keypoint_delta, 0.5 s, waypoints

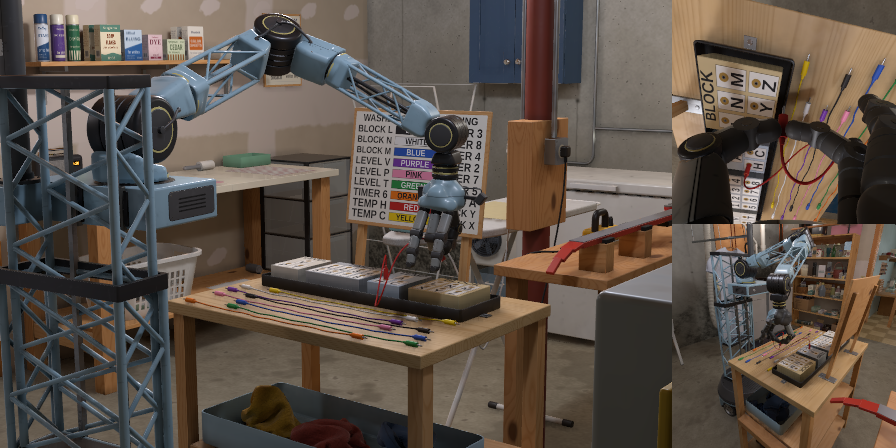R 240 450 2293, -3 100 4, -53 2 -85, 3, tips 0 -15 159, 30 94 177, 0 12 162, -30 95 176. Base. Camera 607, 0 16 99, 100 1 0

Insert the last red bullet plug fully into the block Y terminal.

R541524515432480549434480559t500523483i500500500m500464470r500500500 B500500500
